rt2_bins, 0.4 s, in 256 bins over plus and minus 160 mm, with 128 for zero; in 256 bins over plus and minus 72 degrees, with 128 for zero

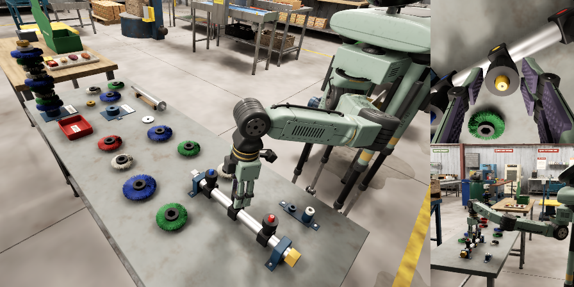R 829 126 116, 0 0 -100, 29 96 0, 47. Base. Camera 1126 441 617, -44 -66 -61, -85 52 5

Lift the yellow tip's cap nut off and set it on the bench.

0 128 128 128 128 128 44 155 128 128 128
